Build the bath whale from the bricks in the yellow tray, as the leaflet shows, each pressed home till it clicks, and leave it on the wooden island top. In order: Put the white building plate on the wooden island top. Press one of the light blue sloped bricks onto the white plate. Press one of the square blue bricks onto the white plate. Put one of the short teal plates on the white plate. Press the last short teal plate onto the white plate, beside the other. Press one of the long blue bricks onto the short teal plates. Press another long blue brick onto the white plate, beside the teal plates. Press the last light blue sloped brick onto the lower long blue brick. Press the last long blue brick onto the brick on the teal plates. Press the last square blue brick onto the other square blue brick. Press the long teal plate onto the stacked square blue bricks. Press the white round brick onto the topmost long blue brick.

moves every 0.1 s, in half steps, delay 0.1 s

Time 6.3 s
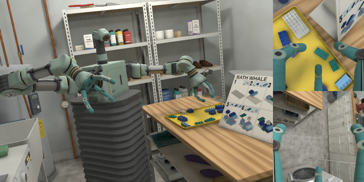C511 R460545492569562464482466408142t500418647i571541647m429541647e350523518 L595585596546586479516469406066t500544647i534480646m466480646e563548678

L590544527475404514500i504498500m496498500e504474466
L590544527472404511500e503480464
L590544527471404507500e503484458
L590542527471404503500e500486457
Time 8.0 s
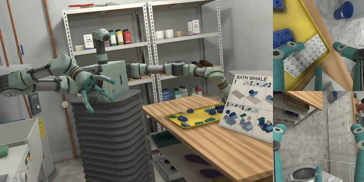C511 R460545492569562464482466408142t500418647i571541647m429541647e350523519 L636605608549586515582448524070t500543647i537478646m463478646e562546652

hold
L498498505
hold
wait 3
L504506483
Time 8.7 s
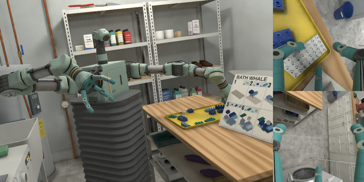C511 R460545492569562464482466408142t500418647i571541647m429541647e350523519 L636605608549586515582448524070t500543647i537478646m463478646e562546652

L509512464
L512522448
L512524448
L507528463
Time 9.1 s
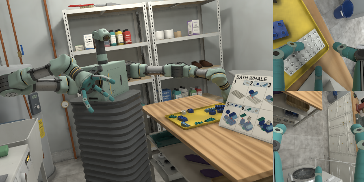C511 R460545492569562463482466408142t500418647i571541647m429541647e350523519 L638607602549586515582449524070t500543647i537478646m463478646e560547645

L501528480
L493522494
L486514501
L479506502
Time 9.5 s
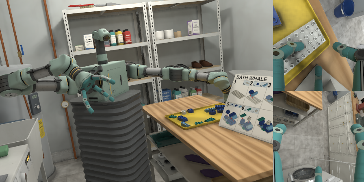C511 R460545492569562464482466408142t500418647i571541647m429541647e350523519 L639612598549586515582449524070t500543647i537478646m463478646e555551633

L475500501
L473500502
L472500500
L473500502
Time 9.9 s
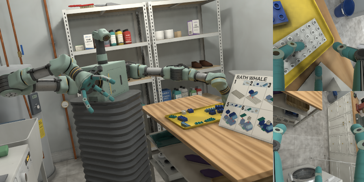C511 R460545492569562464482466408142t500418647i571541647m429541647e350523519 L635612598550586515582448524070t500543647i537479646m463478646e558551640

L473498502498500501500e510486524
L478490504i500498501
L483478507
L485468521
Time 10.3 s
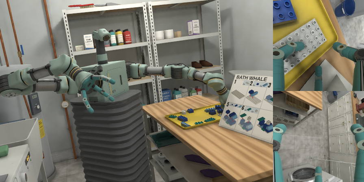C511 R460545492569562464482466408142t500418647i571541647m429541647e350523519 L631611598549586514582448524071t500543647i538478647m463478646e560548644

L482464537
L481466550i500501499
L483472554
L486482540
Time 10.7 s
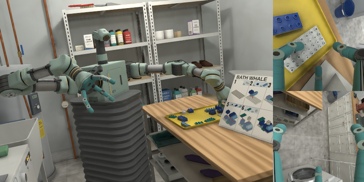C511 R460545492569562464482466408142t500418647i571541647m429541647e350523519 L629606604550586514582448524070t500543647i537478646m463478646e562543654

hold
L495498509
hold
hold
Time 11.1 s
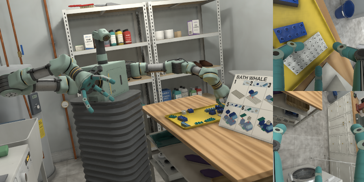C511 R460545492569562464482466408142t500418647i571541647m429541647e350523519 L628605606549586514582449524070t500543647i538478646m463478646e563542657

hold
L502510506
L505522507
L507532506
L504534505500502500500
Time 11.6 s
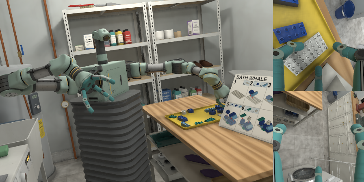C511 R460545493569562464482466408142t500418647i571541647m429541647e350523519 L628607607549586514582449524070t500543647i538478646m463478646e563544657

L501530504
L499526503
L499518503
L499510503
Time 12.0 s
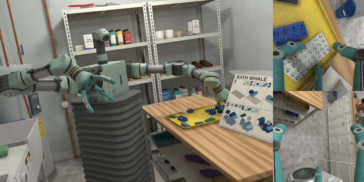C511 R460545492569562464482466408142t500418647i571541647m429541647e350523519 L629611607549586514583449523070t500543647i538478646m463478646e562546657

hold
hold
hold
Li495503500m505503500
hold
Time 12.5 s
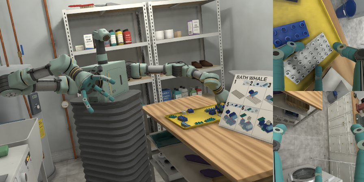C511 R460545492569562464482466408142t500418647i571541647m429541647e350523519 L629613607549586514583449523070t500543647i537478646m463479646e562547657

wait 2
Li496501500m503501500
Li495501501m505501500
Li493502501m507502500
Li492502500m508502499
Li491502499m510502499
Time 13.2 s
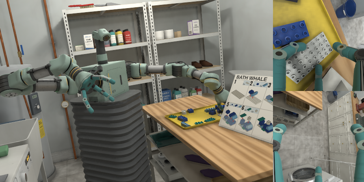C511 R460545492569562464482466408142t500418647i571541647m429541647e350523519 L629612607549586514583449523064t500543647i534482648m466481648e562547657

Li490501497m511502498
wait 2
L499494503
L499486503
L499470503
L498454505
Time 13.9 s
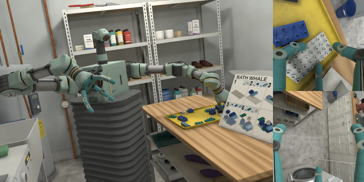C511 R460545492569562464482466408142t500418647i571541647m429541647e350523519 L629612607549586514583449523065t500543647i534481647m466481648e562546657

L494444511500502500500
L486444525500506500500
L468458556500516500500
L451476588500526500500
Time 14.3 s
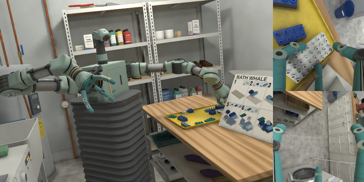C511 R460545492569562464482466408142t500418647i571541647m429541647e350523519 L628603608550586513583449522065t500543647i534481647m466481648e563540663

L434490616498534501500
L427496630498536501500
L424500633498538501500
L423502632500538500500
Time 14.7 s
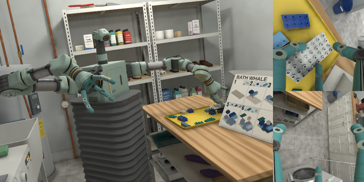C511 R460545493569562464482466408142t500418647i571541647m429541647e350523519 L618601625552586504585448507065t500543647i534481647m466481648e561538691

L423502632500540500500
L423502632501540502500
L424502633501540502500
L424502633501540502500
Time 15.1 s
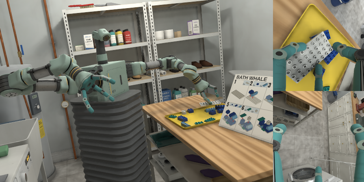C511 R460545493569562464482466408142t500418647i571541647m429541647e350523518 L608602643552585494585448491065t500543647i534481647m466481648e554539712

L423502632500538500500
L423500632500538500500
L425500631500538500500
L428504627500538500500
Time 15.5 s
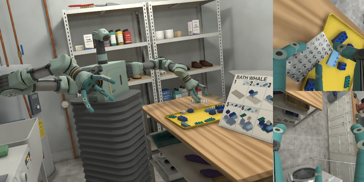C511 R460545493569562464482466408142t500418647i571541647m429541647e351523518 L596602664549586484581448473065t500543647i534481647m466481648e537540735

L436516611500534500500
L448532587500528500500
L466546556
L482550531501510502500
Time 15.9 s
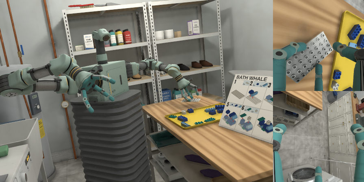C511 R460545493569562463482466408142t500418647i571541647m429541647e351523518 L585604682545586475574448458065t500543647i534481647m466481648e516541751

L492544512
L495534504
L498522501
L498516501
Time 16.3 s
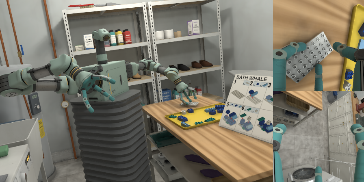C511 R460545493569562463482466408142t500418647i571541647m429541647e351523518 L583612686543586473573449454065t500543647i534481647m466481648e513541752

hold
hold
hold
Li497500499m503500498
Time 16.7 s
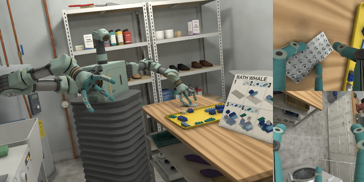C511 R460545493569562463482466408142t500418647i571541647m429541647e351523518 L583614686543586473573449454064t500543647i534481647m466481648e514541752

Li496500498m504499497
Li495500497
L497498499i493500497m505499497
Li492500498m507500499
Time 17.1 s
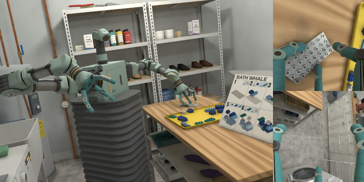C511 R460545493569562463482466408142t500418647i571541647m429541647e351523518 L583614686543586473573449454066t500543647i534481646m465480646e514541752

Li490500499m509502500
hold
hold
hold
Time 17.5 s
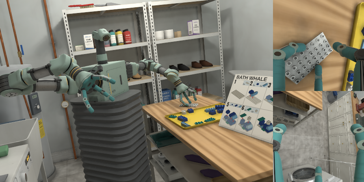C511 R460545493569562463482466408142t500418647i571541647m429541647e351523518 L583614686543586473573449454066t500543647i533480646m465480647e514541752

Li508496500m494496500
Li512493500m489494500
Li512493500m488493500
Li506497500m495497500
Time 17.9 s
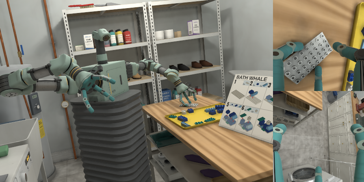C511 R460545493569562463482466408142t500418647i571541647m429541647e351523518 L583614686543586473573449454076t500543647i541475647m459476647e514541752

Li499501500m502501500
Li497503500
Li497503500
hold
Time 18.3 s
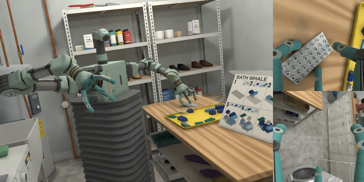C511 R460545493569562463482466408142t500418647i571541647m429541647e351523518 L583614686543586473573449454078t500543647i542475647m458476647e514541752

hold
L497480493499498498500t500503500i498501500m502501499
L495462483500496500500
L490450448500488500500
L485452413501478502500
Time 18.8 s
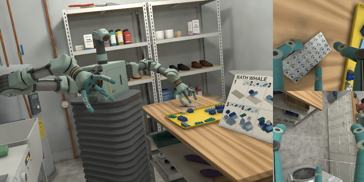C511 R460545493569562463482466408142t500418647i571541647m429541647e351523518 L583612685544586473573449455076t500545647i540477647m460477646e514541752

L480462379501470502500
L478470363501466502500e626494411
L475476355501466502500e638488387
L470480355501466502500e640484365
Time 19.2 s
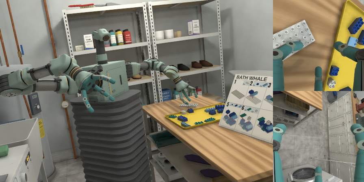C511 R460545493569562463482466408142t500418647i571541647m429541647e351523518 L581605669546587480579450465076t500546647i540477647m461477646e526541744

L465484357501464502500e634482348
L459488359501464502500e624484330
L453492359501464502500e611484312
L449494361501464502500e594486302
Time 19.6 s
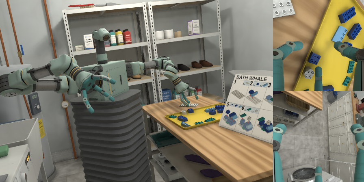C511 R460545493569563463482466408142t500418647i571541647m429541647e351523518 L576603646548587489585451481076t500546647i540477647m461477646e548539722

L447498362501464502500e575490298
L447498362499464503500e554482294
Re501500497 L449500359499466503500e532470294
L451500360499466503500e514464297
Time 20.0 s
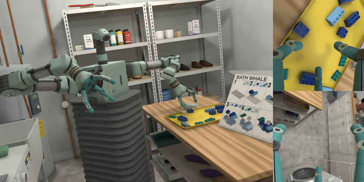C511 R460545492569563463482466408142t500418647i571541647m429541647e351523518 L569602624548588499588452498076t500546647i540477647m461477646e561536691

L455500359499466503500
L458498362499464503500
L461498363499466503500e472492332
L463500375499468503500e463496347
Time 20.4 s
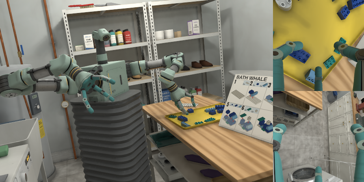C511 R460545492569562463482466408142t500418647i571541647m429541647e350523518 L561602599546588509587453517076t500546647i540477647m461477646e562532652

L470498396499474503500e461492375
L478500423499480503500e470504413
L487498456
hold
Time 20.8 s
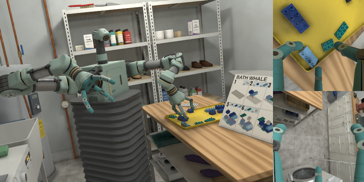C511 R460545492569562464482466408142t500418647i571541647m429541647e350523518 L556602583543589515584454529076t500546647i540477647m461477646e557532636

hold
hold
L499500503
hold
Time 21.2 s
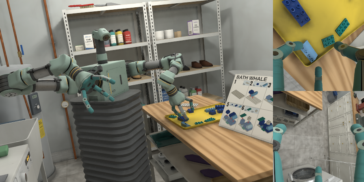C511 R460545493569562464482466408142t500418647i571541647m429541647e350522518 L556602581542589516584455530076t500546647i540477647m461477646e556532635

hold
hold
L500500504
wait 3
L499510503
L498522501
L498532501
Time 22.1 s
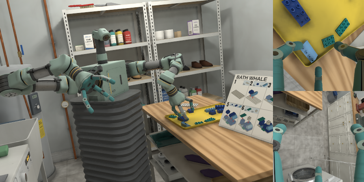C511 R460545492569562464482466408142t500418647i571541647m429541647e350522518 L556602581542589515584455530076t500546647i540477647m461477646e556532635

L500532500
L500530500
L499526503
L499518503
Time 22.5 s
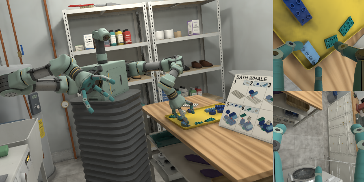C511 R460545492569562464482466408142t500418647i571541647m429541647e350522518 L556607581542589516584455530076t500546647i540477647m461477646e556536634

hold
hold
hold
hold
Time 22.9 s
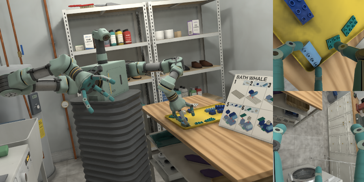C511 R460545492569562464482466408142t500418647i571541647m429541647e350522518 L556610581542589515584455530076t500546647i540477647m461477646e556537634

Li493504500m507504500
hold
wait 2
Li497501500m503502500
Li495502500m504502501
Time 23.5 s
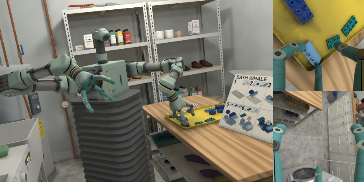C511 R460545492569562464482466408142t500418647i571541647m429541647e350522518 L556610581542589515584455530067t500546647i535481647m466481646e556537634

Li494502499m506502500
Li492503499m507502500
Li491502499m509501499
Li490502498m510501498
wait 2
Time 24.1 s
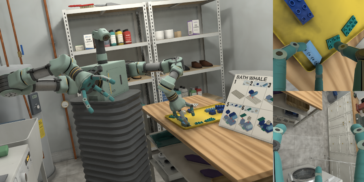C511 R460545492569562464482466408142t500418647i571541647m429541647e350522518 L556610581542589515584455530066t500546647i534482647m466482648e556537634

L499494503
L499486503
L499470503
L500456504499502498500
L501444513
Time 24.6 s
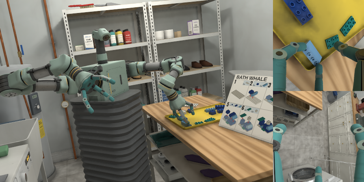C511 R460545492569562464482466408142t500418647i571541647m429541647e350522518 L556607581542589515584455530066t500546647i534482647m466482648e556536634

L505444528500506500500
L516456562500514500500
L526474599500524500500
L534490629500530500500
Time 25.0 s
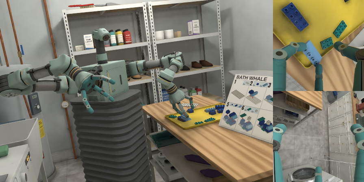C511 R460545492569562464482466408142t500418647i571541647m429541647e350522518 L558599588544589513585454525066t500546647i534482647m466482648e559529643

R500498504 L538498644501534502500
L539500648501534502500
L540500650501536502500
L541502647500536500500
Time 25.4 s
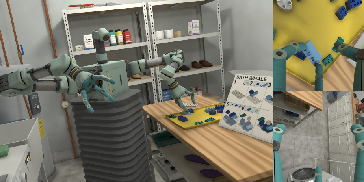C511 R460545493569562464482466408142t500418647i571541647m429541647e350522518 L563599607545589505589455511066t500546647i534482647m466482648e563527663

L541502647500536500500
L541502647500534500500
L542502649500534500500
L542502649500534500500
